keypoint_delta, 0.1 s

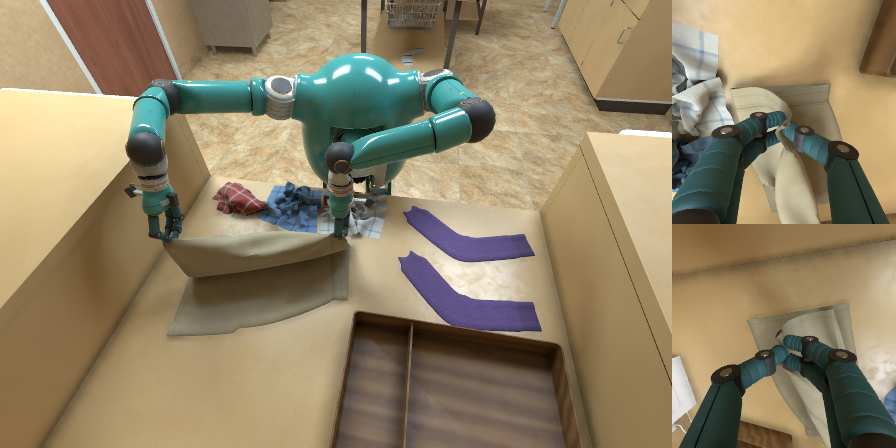R -451 670 535, -12 96 -25, 19 27 95, 0, tips 0 -5 142, 12 7 145, -12 6 145. L -23 735 580, -4 99 -13, -13 -13 -98, 0, tips 0 7 143, 12 -6 144, -12 -7 145. Base. Camera 878, -4 77 64, 100 5 0

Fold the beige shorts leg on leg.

R498519483501500499501500499t500516491i500486493m500486494 L497510490501500499501500499t500484491i500512494m500513494 B500500500
